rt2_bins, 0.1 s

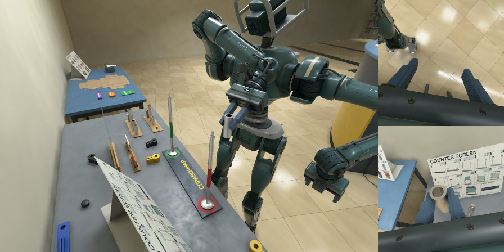R 481 137 443, 82 -5 -58, -6 -100 -1, 24. L 230 400 167, -44 7 -90, 17 99 0, 82. Base. Camera 895 388 721, -61 -60 -52, -70 71 0

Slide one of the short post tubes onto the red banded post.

0 127 121 127 128 128 128 255 128 128 128 128 128 128 65 128 128 128
